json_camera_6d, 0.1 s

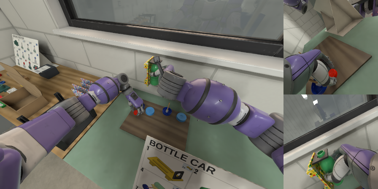R 70 -111 515, -50 -13 86, 81 -42 41, 40, tips 15 19 124, 21 75 125, 3 75 125, -13 72 122. L -35 109 658, 2 71 70, -83 -38 41, 26, tips 15 -24 125, 24 -65 126, 6 -65 126, -10 -40 66. Base. Camera 566, 0 -71 -71
{"right": {"position": [0.070, -0.111, 0.515], "rotation": [-0.307, -0.898, -0.316, 0.810, -0.421, 0.409], "gripper": 0.040, "thumb": [0.015, 0.019, 0.124], "index": [0.021, 0.075, 0.125], "middle": [0.003, 0.075, 0.125], "ring": [-0.013, 0.072, 0.122]}, "left": {"position": [-0.035, 0.109, 0.658], "rotation": [-0.564, 0.588, -0.580, -0.826, -0.382, 0.415], "gripper": 0.026, "thumb": [0.015, -0.024, 0.125], "index": [0.024, -0.065, 0.126], "middle": [0.006, -0.065, 0.126], "ring": [-0.010, -0.040, 0.066]}, "base": [0.000, 0.000, 0.000]}

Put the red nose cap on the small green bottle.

{"right": {"position": [0.070, -0.111, 0.515], "rotation": [-0.306, -0.898, -0.317, 0.810, -0.420, 0.410], "gripper": 0.026, "thumb": [0.016, 0.056, 0.111], "index": [0.021, 0.055, 0.120], "middle": [0.004, 0.061, 0.121], "ring": [-0.012, 0.065, 0.120]}, "left": {"position": [-0.035, 0.109, 0.657], "rotation": [-0.563, 0.588, -0.581, -0.826, -0.379, 0.417], "gripper": 0.011, "thumb": [0.016, -0.030, 0.123], "index": [0.023, -0.062, 0.125], "middle": [0.006, -0.063, 0.124], "ring": [-0.010, -0.040, 0.065]}, "base": [0.000, 0.000, 0.000]}
